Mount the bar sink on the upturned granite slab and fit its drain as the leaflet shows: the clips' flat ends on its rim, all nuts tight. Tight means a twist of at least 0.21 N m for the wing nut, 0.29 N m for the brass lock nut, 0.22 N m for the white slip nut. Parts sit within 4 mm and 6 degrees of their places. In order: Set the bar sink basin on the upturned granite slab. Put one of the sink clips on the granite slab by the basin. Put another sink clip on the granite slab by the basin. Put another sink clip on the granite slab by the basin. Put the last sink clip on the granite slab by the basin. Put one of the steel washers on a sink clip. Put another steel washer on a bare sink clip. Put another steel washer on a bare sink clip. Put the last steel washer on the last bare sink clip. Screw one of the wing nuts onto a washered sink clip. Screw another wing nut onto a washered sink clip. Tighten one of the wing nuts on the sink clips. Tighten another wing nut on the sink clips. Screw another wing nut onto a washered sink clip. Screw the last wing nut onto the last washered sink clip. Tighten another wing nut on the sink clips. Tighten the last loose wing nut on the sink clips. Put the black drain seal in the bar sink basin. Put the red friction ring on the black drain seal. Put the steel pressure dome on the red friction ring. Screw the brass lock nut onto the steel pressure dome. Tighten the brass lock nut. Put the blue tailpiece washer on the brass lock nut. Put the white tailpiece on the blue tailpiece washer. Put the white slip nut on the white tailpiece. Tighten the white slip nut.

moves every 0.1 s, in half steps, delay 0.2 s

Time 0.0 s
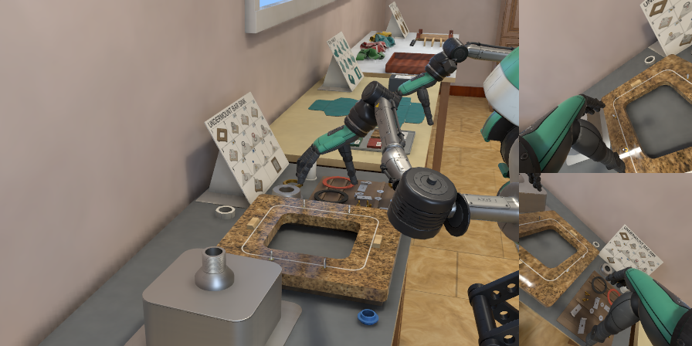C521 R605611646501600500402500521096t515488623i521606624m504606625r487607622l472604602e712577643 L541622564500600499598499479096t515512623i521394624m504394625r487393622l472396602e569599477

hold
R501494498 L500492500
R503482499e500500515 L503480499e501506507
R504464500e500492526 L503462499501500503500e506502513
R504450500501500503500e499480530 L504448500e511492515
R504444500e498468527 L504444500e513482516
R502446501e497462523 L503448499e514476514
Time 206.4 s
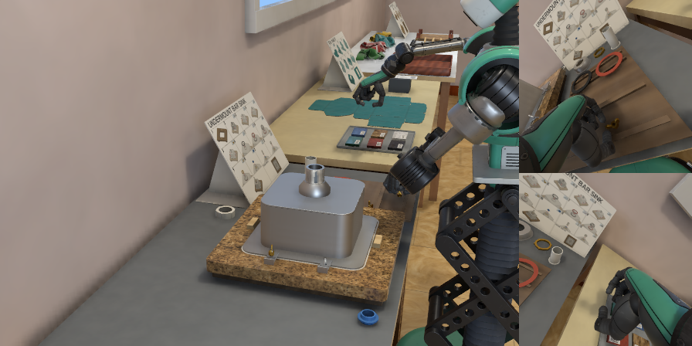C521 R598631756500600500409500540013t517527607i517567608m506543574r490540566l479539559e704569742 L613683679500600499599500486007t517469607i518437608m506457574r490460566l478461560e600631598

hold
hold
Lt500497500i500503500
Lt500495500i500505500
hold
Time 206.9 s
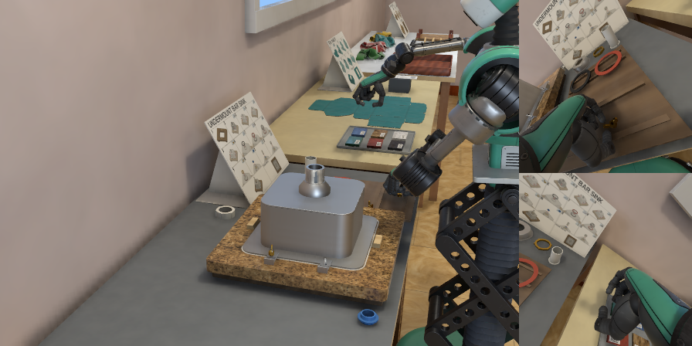C521 R598631756500600500409500540013t517527607i517567608m506543574r490540566l479539559e704569742 L613683679500600500599500486006t517468607i518437608m506457574r490460566l478461560e601631598

Li500505500
Li500505500
Lt500499500i501505500
Lt500498500i501505500
Lt500497500
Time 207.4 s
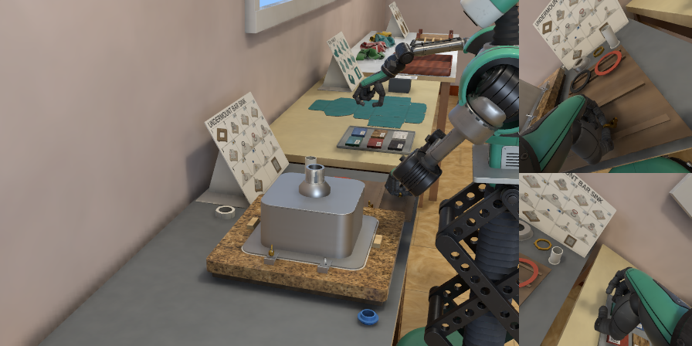C521 R598631756500600500409500540013t517527607i517567608m506543574r490540566l479539559e704569742 L613683679500600500599500486000t517464607i519445608m506457574r490460566l478461560e601631598

Lt500502499i500501499
Lt500499498i500502498m500500499r500500499l500500499
Lt501498498i501503498m500500497r500500497l501500497
L500498500
L500496500m500500497r500500497l501499497e507508494
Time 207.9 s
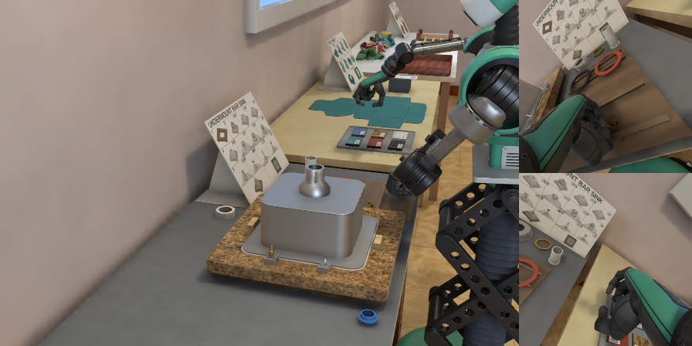C521 R598631756500600500409500540013t517527607i517567608m506543574r490540566l479539559e704569742 L613683679500600500599500486000t517463606i519448607m506456573r490460565l479461558e601631598

L500494500m500500497r500500497e512512492
L501494498t500497499m500500497r500500497l500499498e512512492
Lm500500497l500499498e507506494
L500496500r500499498
hold
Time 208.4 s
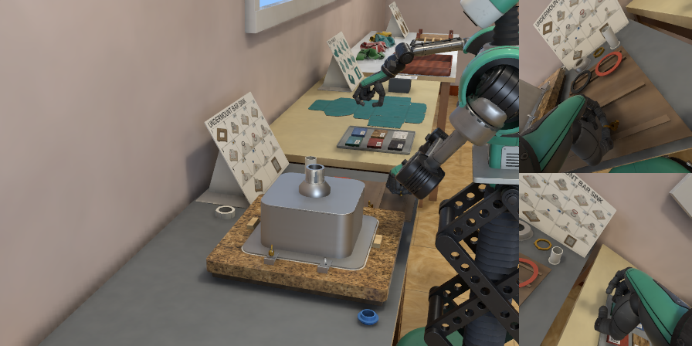C521 R598631756500600500409500540013t517527607i517567608m506543574r490540566l479539559e704569742 L613682679500600500599500486000t517463606i520448608m506456568r490460561l479460555e603633597

hold
hold
L495500502500526500500e493506475
L487500506500550500500
L482500508500564500500
L481498510502566501500
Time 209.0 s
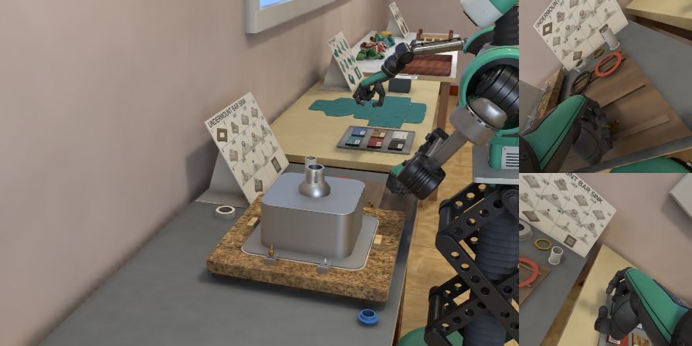C521 R598631756500600500409500540013t517527607i517567608m506543574r490540566l479539559e704569742 L612682679500600499597500475000t517463606i520448608m506456567r490459559l479459554e601634593

L484500509503566499500
L484500509501566498500
L484500509501566498500e446462468
L484500509500562500500e450460474
L488502504501540498500e468472483
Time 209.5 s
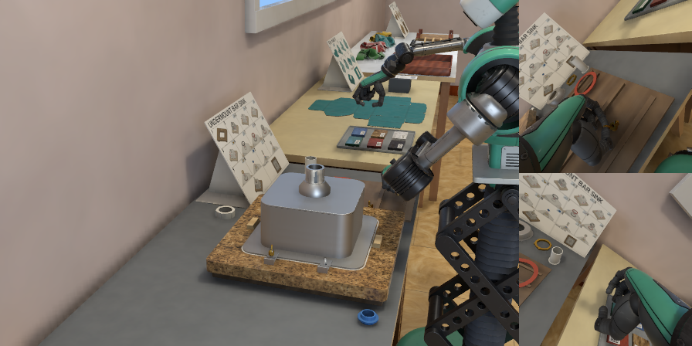C521 R598631756500600500409500540013t517527607i517567608m506543574r490540566l479539559e704569742 L608682682500600500569500427000t517463606i520448608m506456567r490459559l479459554e588627585

L496504500501516498500
L500506500
Lt501498499i500502499m500500499
L500502500t500499500i500501500m500500499
Lt500501500i500499500m500500501
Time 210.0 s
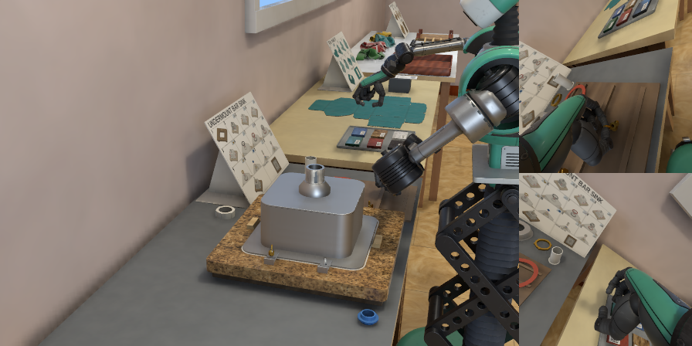C521 R598631756500600500409500540013t517527607i517567608m506543574r490540566l479539559e704569742 L606683683500600500550500413000t517463606i520448608m506456567r490459559l479459554e585624583

Lt500502500m500500501
Lt500502500i500498500
Lt500503500i500497500
Lt500505500i499493500m500500501r500500501l500500501
Lt500505501i499492500m500500504r500501503l500501502
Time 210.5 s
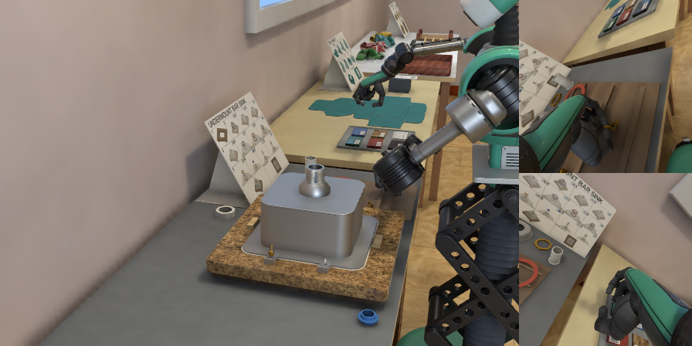C521 R598631756500600500409500540013t517527607i517567608m506543574r490540566l479539559e704569742 L606683683500600500550500413000t517465606i520446608m506456567r490459559l479459554e585624583

Lt500502500i498494500m500500505r500501505l500502503
Lm500500504l501502503
Lm500500503
L500496500r500500502l500500502
L500492500t500503500i499498500
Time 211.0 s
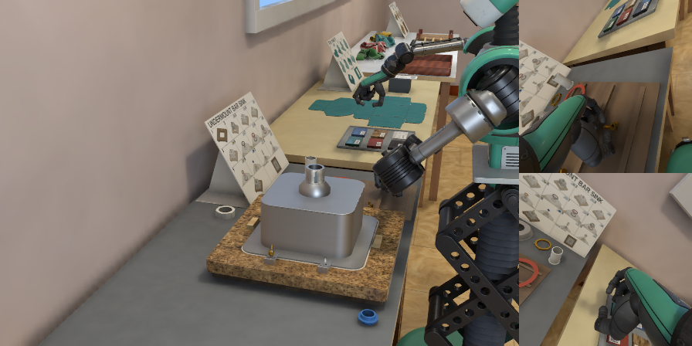C521 R598631756500600500409500540013t517527607i517567608m506543574r490540566l479539559e704569742 L606683683500600500550500414007t517469606i518437608m506457572r490460564l479462557e585624583

L500484500i500498500
L500480500500504500500l500499501
L504484501500518500500
L507492503500536500500
L509496504500546500500
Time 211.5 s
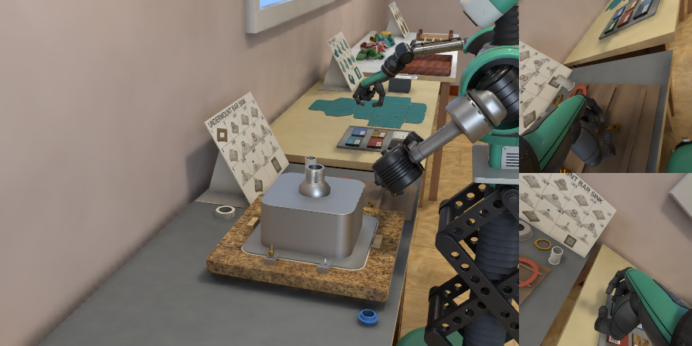C521 R598631756500600500409500540013t517527607i517567608m506543574r490540566l479539559e704569742 L606680683500600500548500413010t517471606i518435608m506457574r490460566l478461559e583622582

L509496504500546500500
L509496504500546500500e473464502
L507496503500544500500e474462507
L504496501501528498500e481474503
L502498501501512498500
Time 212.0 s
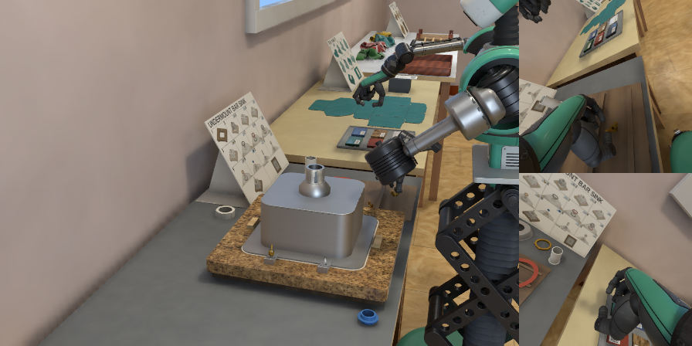C521 R598631756500600500409500540013t517527607i517567608m506543574r490540566l479539559e704569742 L609679684500600500512500401010t517472606i518435608m506457574r490460566l478461560e577615582

hold
hold
hold
L503502499500514500500
L504508500500526500500
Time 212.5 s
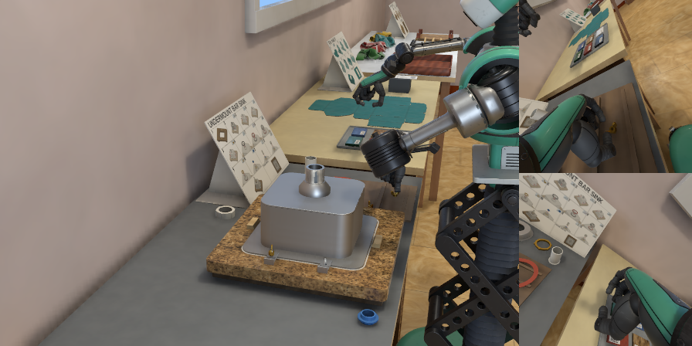C521 R598631756500600500409500540013t517527607i517567608m506543574r490540566l479539559e704569742 L609679684500600500503500400010t517472606i518435608m506457574r490460566l478461560e576613583

L503520499500522500500
L500530500500510500500
L501530498
L500522500
hold
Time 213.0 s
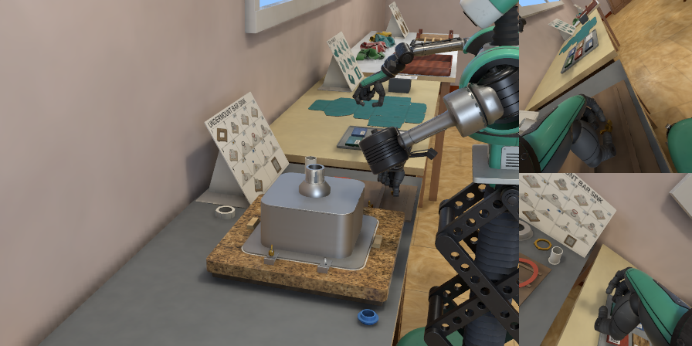C521 R598631756500600500409500540013t517527607i517567608m506543574r490540566l479539559e704569742 L609684684500600500490500400010t517472606i518435608m506457574r490460566l478461560e576613584

hold
L501502498
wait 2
L500502500i499499500
Lt500498500i499502500
L499500502t500495501i500504501
hold
Lt500496500i500504500
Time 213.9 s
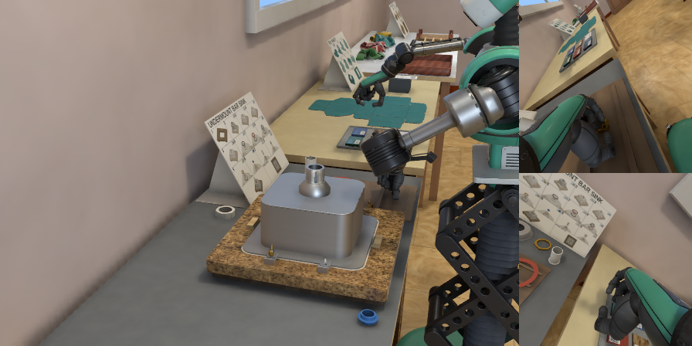C521 R598631756500600500409500540013t517527607i517567608m506543574r490540566l479539559e704569742 L610685684500600500490500400008t517470606i518437607m506457574r490460566l478461560e576613584

Li500505500
hold
Lt500502500i500501500
L501502498t500500499i500501499m500500498r500500498l501500498
Lm500500497r500500497
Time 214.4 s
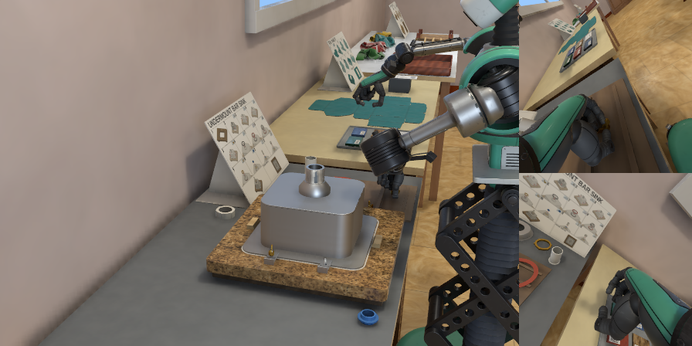C521 R598631756500600500409500540013t517527607i517567608m506543574r490540566l479539559e704569742 L609685684500600500490500400003t517467607i518441608m506457574r490460566l478461560e576613584

L501498498t501497499i501502500m500500497l500500497
L500494500i500502500m500500497r500500497
L500488500l500499498
L500480500i500503499m500500498r499499498
L500472500
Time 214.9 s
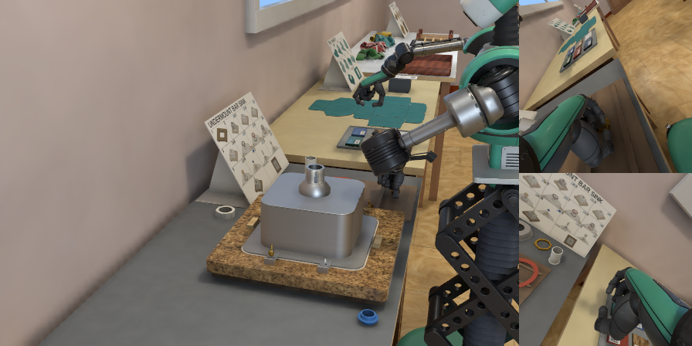C521 R598631756500600500409500540013t517527607i517567608m506543574r490540566l479539559e704569742 L609684684500600500490500400002t518466606i518442608m506457569r491460562l479460556e576613584

L500466500
L500462500e488478502
L500466500
L500478500
hold
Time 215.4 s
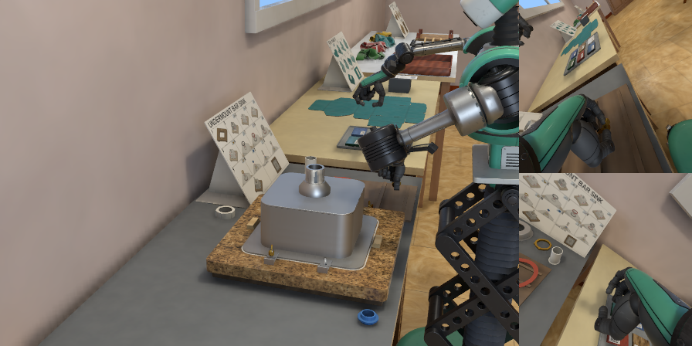C521 R598631756500600500409500540013t517527607i517567608m506543574r490540566l479539559e704569742 L609676684500600500490500400002t518467606i518442608m507457568r490459561l479459555e574609584

L500498500
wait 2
L484488485500496500500
L469476470500492500500
L448462453500486500500
L437452442500482500500
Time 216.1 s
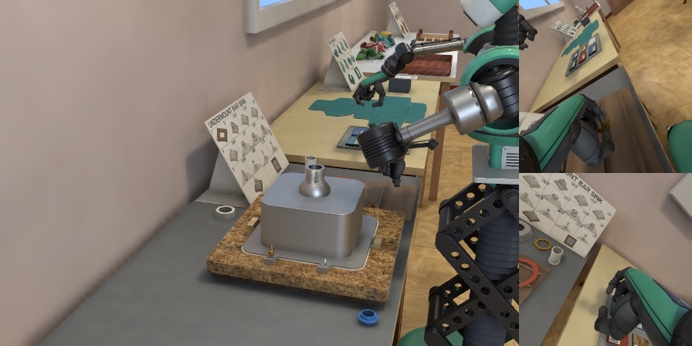C521 R598631756500600500409500540013t517527607i517567608m506543574r490540566l479539559e704569742 L608674682500600500492500400002t518467606i518442608m507457568r490459561l479459555e572607580

L427446434500480500500
L426444432500478500500e486454417
L425442429498478499500
L426440427498478499500
L429442424498478499500
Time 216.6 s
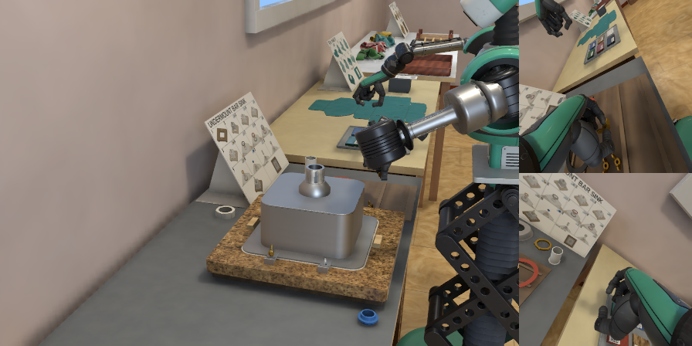C521 R598631756500600500409500540013t517527607i517567608m506543574r490540566l479539559e704569742 L591662667500600501508501400002t518467606i518442608m507457568r490459561l479459555e569598560

L430442422500478500500
L431442420500478500500
L433442419498478499500
L437442416498478499500
L439442415498478499500e539456425
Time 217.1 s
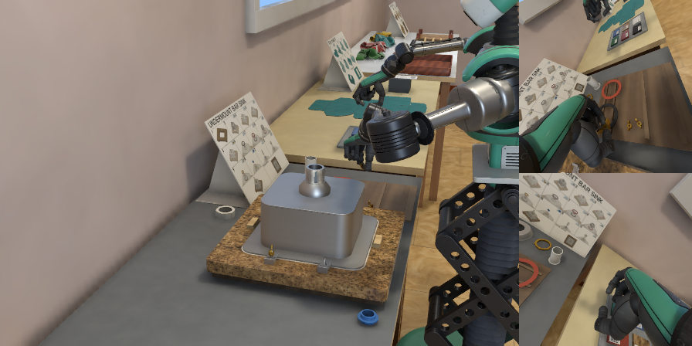C521 R598631756500600500409500540013t517527607i517567608m506543574r490540566l479539559e704569742 L574647648500600501527501404002t518467606i518442608m507457568r490459561l479459555e573588538

L443442412498478499500e545458425
L445442411500476500500e553460428
L448442410500476500500
L453442408498478499500
L456442405498478499500
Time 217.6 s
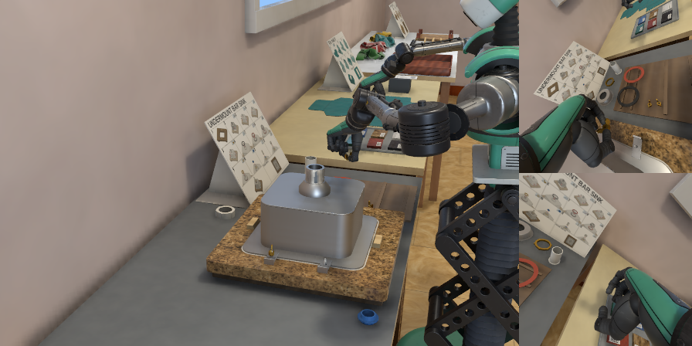C521 R597631756500600500409500540013t517527607i517567608m506543574r490540566l479539559e704569742 L559633626500600501546501411002t518467606i518442608m507457568r490459561l479459555e586578519

L459442404498476499500
L464446402500476500500
L467452400500478500500
L469468395498478499500
L472484392498476499500
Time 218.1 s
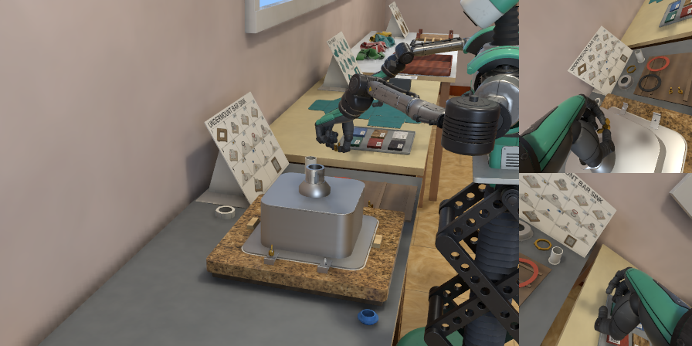C521 R598631756500600500409500540013t517527607i517567608m506543574r490540566l479539559e704569742 L549619603500600501562501422002t518467606i518442608m507457568r490459561l479459555e603574506

L476504393498476499500
L479522397500478500500
L482542400500480500500
L483558403498478499500e560500485
L486566406498480499500e549502492
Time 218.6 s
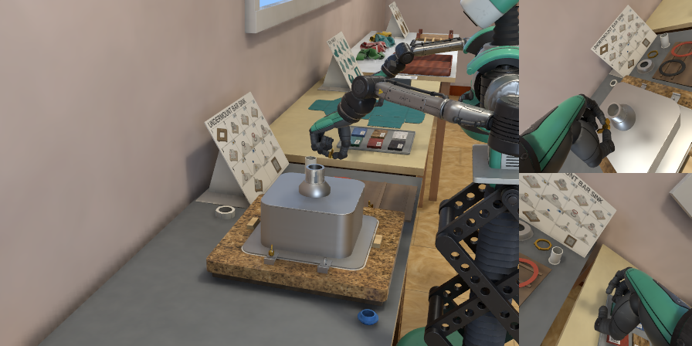C521 R598631756500600500409500540013t517527607i517567608m506543574r490540566l479539559e704569742 L543619576500600500576501435002t518467606i518442608m507457568r490459561l479459555e622572499

L487570409500480500500e541502495
L492576423500484500500
L493584441499488502500
L496598462497492501500
L497606471498494499500
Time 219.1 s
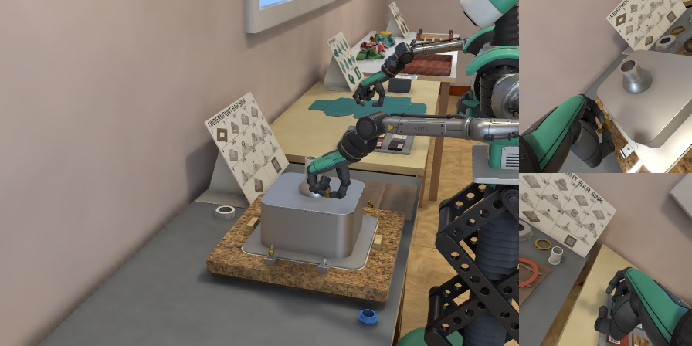C521 R598631756500600500409500540013t517527607i517567608m506543574r490540566l479539559e704569742 L539636555500600501586500448002t518467606i518442608m507457568r490459561l479459555e630572498

L497602480500496500500
L497590481500496500500
L499568487
L499546491499498502500
L500522496
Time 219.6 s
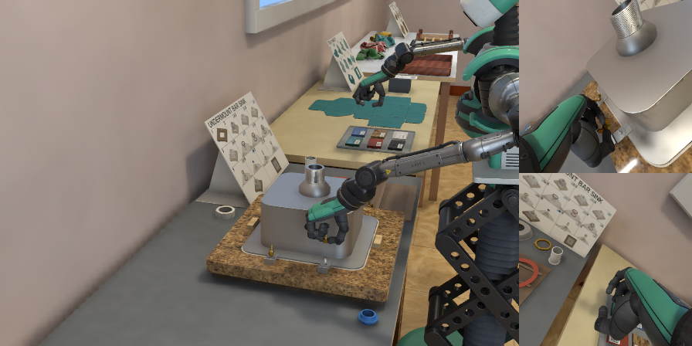C521 R597631756500600500409500540013t517527607i517567608m506543574r490540566l479539559e704569742 L539661548501600500588499452002t518467606i518442608m507457568r490459561l479459555e623573499

hold
hold
hold
L501502507
L506506513
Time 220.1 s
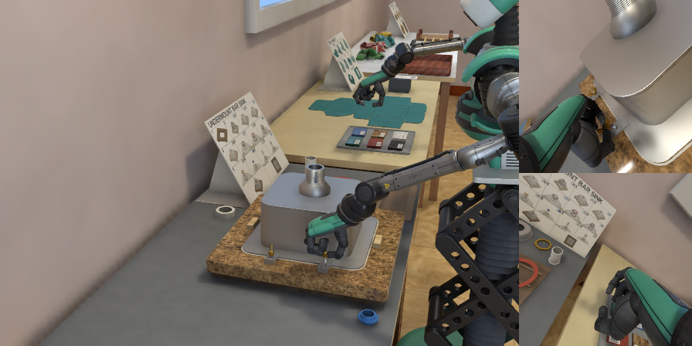C521 R598631756500600500409500540013t517527607i517567608m506543574r490540566l479539559e704569742 L539665548500600500588500453002t518467606i518442608m507457568r490459561l479459555e622573499

L504508512501500498500
L502506505
hold
hold
hold
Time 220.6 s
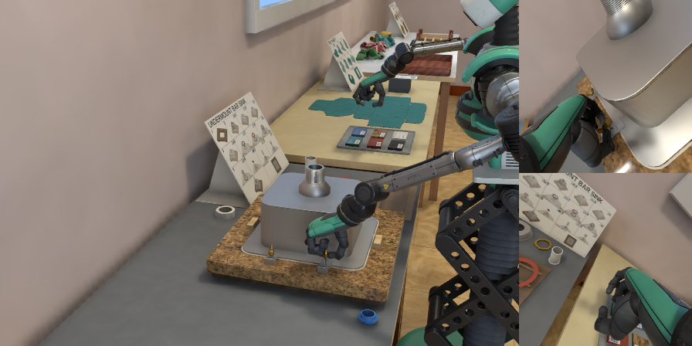C521 R598631756500600500409500540013t517527607i517567608m506543574r490540566l479539559e704569742 L539666549501600500588499453002t518467606i518442608m507457568r490459561l479459555e621574500

L500502500
L500504500
L500506500498500499500
L500506500
L500508500
L500508500
hold
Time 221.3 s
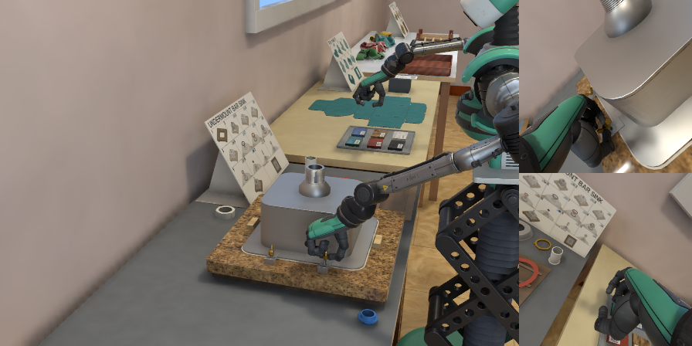C521 R598631756500600500409500540013t517527607i517567608m506543574r490540566l479539559e704569742 L539668549501600499588499453002t518467606i518442608m507457568r490459561l479459555e620574500

hold
hold
hold
L498502499
hold
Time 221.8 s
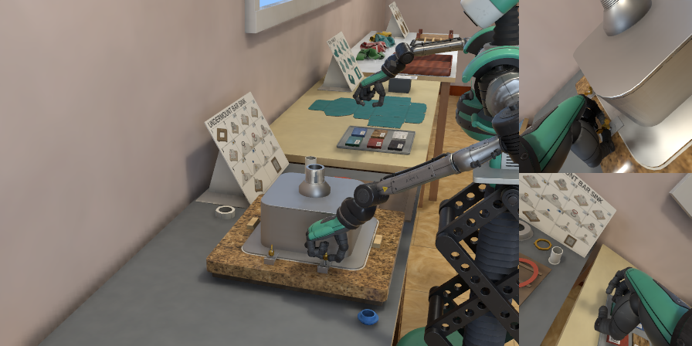C521 R598631756500600500409500540013t517527607i517567608m506543574r490540566l479539559e704569742 L539668549501600499588499453002t518467606i518443607m507457568r490459561l479459555e620574500

L496502499
hold
L499498497
hold
L501500496
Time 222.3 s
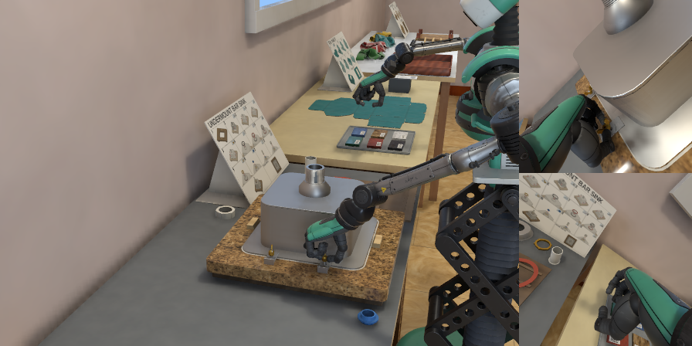C521 R597631756500600500409500540013t517527607i517567608m506543574r490540566l479539559e704569742 L539669549501600499588499453002t518467606i518442608m507457568r490459561l479459555e619574500

L503500497
L504500500
hold
L504500501
L504500501
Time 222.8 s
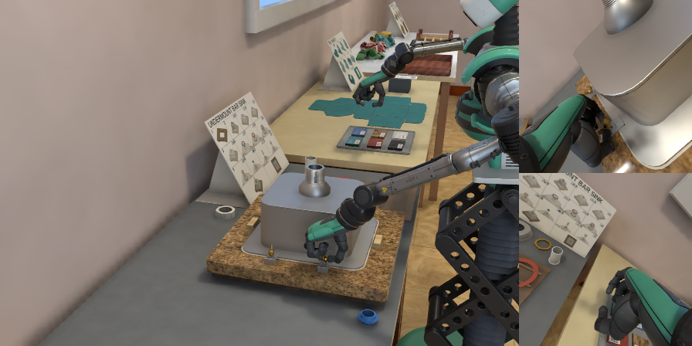C521 R597631756500600500409500540013t517527607i517567608m506543574r490540566l479539559e704569742 L539668549501600499588499453002t518467606i518442608m507457568r490459561l479459555e620574500

L503500503
L500500504
hold
L497500501
hold
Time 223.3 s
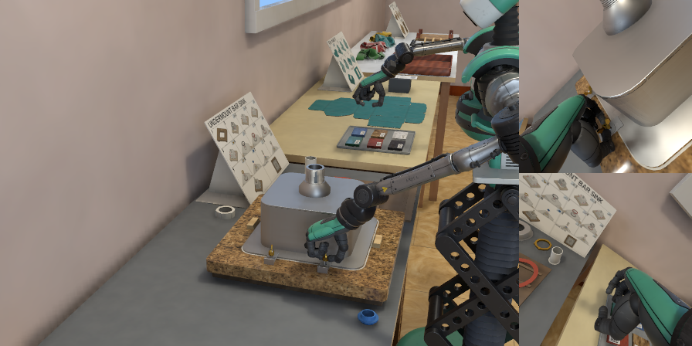C521 R597631756500600500409500540013t517527607i517567608m506543574r490540566l479539559e704569742 L539669550501600499588499453002t518466606i518442608m507457568r490459561l479459555e619574500

L496500499
hold
L499500497
L501500498
L503500499
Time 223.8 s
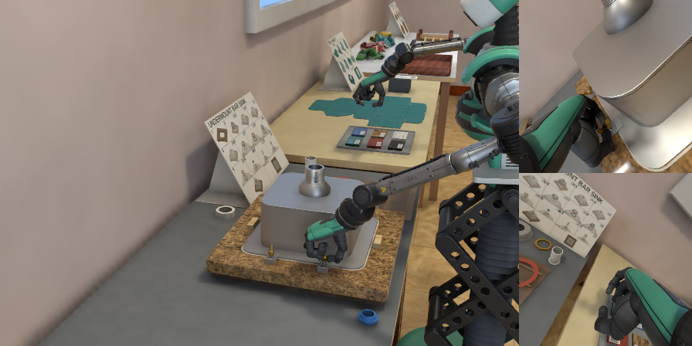C521 R598631756500600500409500540013t517527607i517567608m506543574r490540566l479539559e704569742 L539669549501600499588499453002t518466606i518442608m507457568r490459561l479459555e619574500

hold
hold
hold
L500504500
L500506500
